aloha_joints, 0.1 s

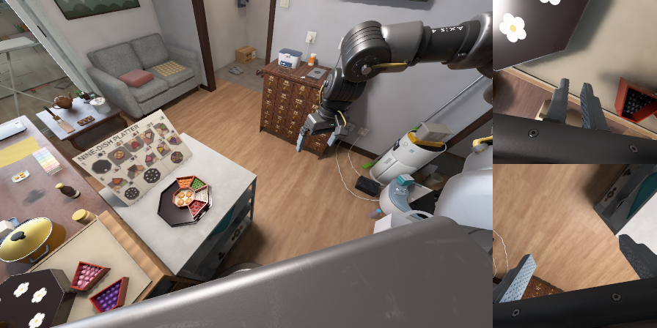R joints 121 49 -119 120 -76 15 158, 454 -344 364, 0 0 -100, 0 100 0, 110. L joints 71 101 -103 65 -62 16 114, 158 816 195, 0 0 -100, -83 55 0, 17. Torso joints 823. Base. Head -14 52. Camera 123 -18 771, 60 -15 -79, -24 -97 0
[1.239, 1.758, -1.802, 1.129, -1.084, 0.287, 1.990, 0.15, 2.116, 0.852, -2.083, 2.090, -1.321, 0.260, 2.751, 1.00, 0.823, 0.000, 0.000, 0.000, -0.240, 0.911]

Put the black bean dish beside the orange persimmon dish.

[1.176, 1.661, -1.962, 0.788, -0.978, 0.551, 2.018, 0.15, 2.115, 0.850, -2.083, 2.088, -1.321, 0.261, 2.750, 1.00, 0.822, 0.000, 0.000, 0.000, -0.240, 0.911]
